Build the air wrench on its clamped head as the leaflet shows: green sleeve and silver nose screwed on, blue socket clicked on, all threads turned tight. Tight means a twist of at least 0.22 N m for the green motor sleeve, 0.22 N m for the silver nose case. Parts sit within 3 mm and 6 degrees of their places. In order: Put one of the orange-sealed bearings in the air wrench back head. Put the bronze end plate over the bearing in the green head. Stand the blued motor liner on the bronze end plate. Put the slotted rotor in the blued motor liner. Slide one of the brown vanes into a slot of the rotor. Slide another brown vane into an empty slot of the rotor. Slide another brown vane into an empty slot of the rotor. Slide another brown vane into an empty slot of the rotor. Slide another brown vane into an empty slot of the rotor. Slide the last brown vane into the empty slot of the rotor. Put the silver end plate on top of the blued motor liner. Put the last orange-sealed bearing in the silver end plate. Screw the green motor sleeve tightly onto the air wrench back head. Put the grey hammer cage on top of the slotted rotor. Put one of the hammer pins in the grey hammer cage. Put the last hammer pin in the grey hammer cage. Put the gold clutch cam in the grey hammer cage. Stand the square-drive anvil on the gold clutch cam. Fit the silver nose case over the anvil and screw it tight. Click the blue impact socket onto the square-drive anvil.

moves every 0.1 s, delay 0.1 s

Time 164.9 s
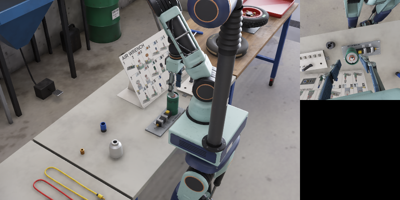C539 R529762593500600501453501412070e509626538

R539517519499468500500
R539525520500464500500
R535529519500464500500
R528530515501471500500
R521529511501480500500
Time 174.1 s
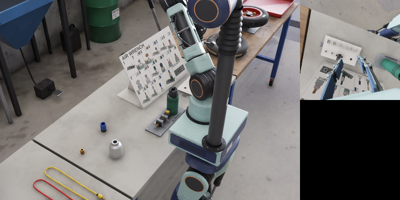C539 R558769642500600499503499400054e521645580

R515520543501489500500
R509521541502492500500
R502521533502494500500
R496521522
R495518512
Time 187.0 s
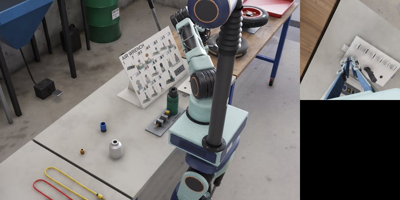C539 R568793672500600500521500402008e535678604

hold
hold
hold
R500496500
R500491500
R500487500
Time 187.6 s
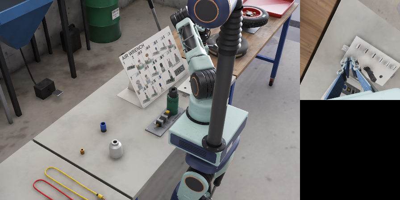C539 R568792672500600500521500402007e535677604

R500485498
R496478493
R492472485
R487467473
R483467463
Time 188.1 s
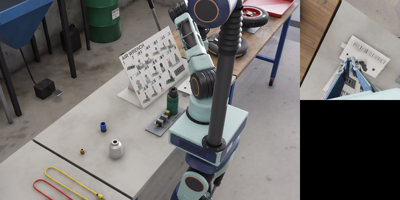C539 R566780667500600501520501402007e532668600

R480469457e477459468
R478472455
R477475454
R477477454
R477479453
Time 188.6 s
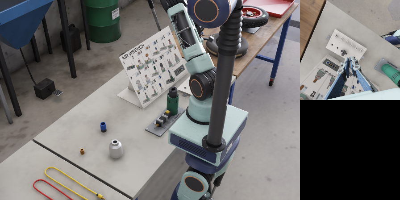C539 R554765644500600501520501402007e522645582

R476480453
R475482452
R474483452
R474484452
R474484452e503478452
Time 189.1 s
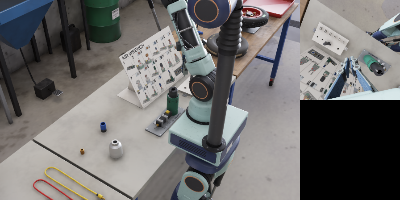C539 R541755618500600501520501402007e519628557

R474486451
R474488453
R475492457
R478496463
R486501475
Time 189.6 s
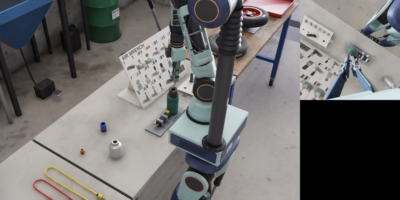C539 R527749594500600501520501402007e526617532

R492503486499499500500
R497502495
R499501498
hold
hold
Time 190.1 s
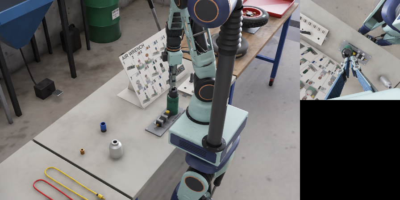C539 R524750588500600500521500402007e530616528

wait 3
R499504501
R499508501
R499511501
R500510500
R500508500
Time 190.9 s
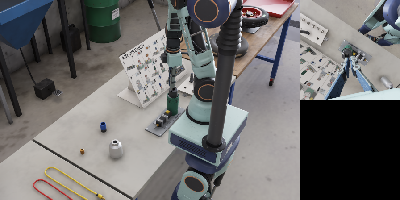C539 R524753588500600500521500402007e526617530

R500506500
R500504500
hold
hold
hold
